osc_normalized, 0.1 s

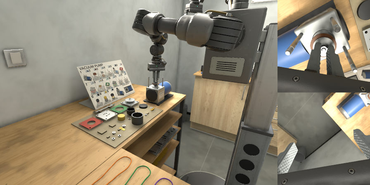R 338 -302 532, 0 0 -100, 53 85 1, 110. L 475 -47 158, 0 0 -100, 66 75 0, 12. Base. Camera -9 886 444, 53 -78 -34, -83 -56 0

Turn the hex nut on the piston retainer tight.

[0.000, 0.000, 0.000, 0.000, 0.000, 0.000, -1.00, 0.002, 0.000, 0.000, -0.001, 0.001, -0.026, 1.00, 0.000, 0.000, 0.000]
